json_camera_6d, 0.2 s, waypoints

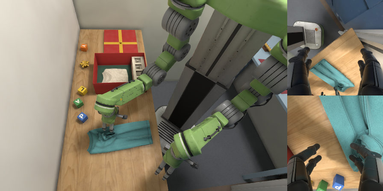R -176 138 893, -7 41 91, -19 89 -42, 79, tips 18 -47 147, 18 47 147, -18 47 147, -18 -47 147. L 111 285 717, -10 53 84, -54 68 -49, 126, tips 18 74 147, 18 -74 147, -18 -74 146, -18 74 147. Base. Camera 894, 10 -53 -84
{"right": {"position": [-0.176, 0.138, 0.893], "rotation": [0.979, 0.203, -0.014, -0.190, 0.888, -0.418], "gripper": 0.079, "thumb": [0.018, -0.047, 0.147], "index": [0.018, 0.047, 0.147], "middle": [-0.018, 0.047, 0.147], "ring": [-0.018, -0.047, 0.147]}, "left": {"position": [0.111, 0.285, 0.717], "rotation": [0.834, 0.505, -0.223, -0.543, 0.681, -0.492], "gripper": 0.126, "thumb": [0.018, 0.074, 0.147], "index": [0.018, -0.074, 0.147], "middle": [-0.018, -0.074, 0.146], "ring": [-0.018, 0.074, 0.147]}, "base": [0.000, 0.000, 0.000]}

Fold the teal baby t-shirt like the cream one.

{"right": {"position": [-0.172, 0.136, 0.891], "rotation": [0.986, 0.166, 0.009, -0.147, 0.896, -0.418], "gripper": 0.077, "thumb": [0.018, -0.046, 0.147], "index": [0.018, 0.045, 0.147], "middle": [-0.018, 0.046, 0.147], "ring": [-0.018, -0.047, 0.147]}, "left": {"position": [0.111, 0.285, 0.717], "rotation": [0.835, 0.504, -0.223, -0.542, 0.681, -0.492], "gripper": 0.126, "thumb": [0.018, 0.074, 0.147], "index": [0.018, -0.074, 0.147], "middle": [-0.018, -0.074, 0.146], "ring": [-0.018, 0.074, 0.147]}, "base": [0.000, 0.000, 0.000]}
